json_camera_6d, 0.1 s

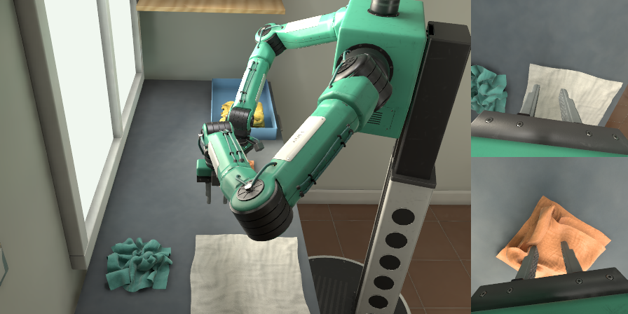R 10 47 1712, -3 83 56, -58 44 -69, 40. L -52 118 1358, -3 83 55, 100 1 5, 34. Base. Camera 1782, 3 -83 -55
{"right": {"position": [0.010, 0.047, 1.712], "rotation": [0.814, 0.345, -0.468, -0.580, 0.440, -0.686], "gripper": 0.040}, "left": {"position": [-0.052, 0.118, 1.358], "rotation": [-0.036, -0.551, 0.834, 0.999, 0.008, 0.049], "gripper": 0.034}, "base": [0.000, 0.000, 0.000]}

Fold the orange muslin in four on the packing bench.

{"right": {"position": [0.014, 0.046, 1.717], "rotation": [0.814, 0.344, -0.468, -0.580, 0.442, -0.684], "gripper": 0.048}, "left": {"position": [-0.052, 0.118, 1.358], "rotation": [-0.037, -0.551, 0.834, 0.999, 0.008, 0.049], "gripper": 0.034}, "base": [0.000, 0.000, 0.000]}
